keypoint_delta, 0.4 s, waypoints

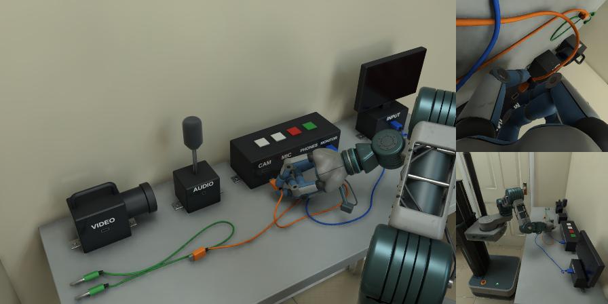R 111 726 829, -90 42 5, -42 -90 8, 3, tips 0 -19 160, -15 0 129, 0 3 150, 22 0 97. Base. Camera 785, -1 60 80, 100 2 0

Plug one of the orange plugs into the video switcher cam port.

R490502527496492504500500503t500527485i498500498m500481486r501500502 B500500500
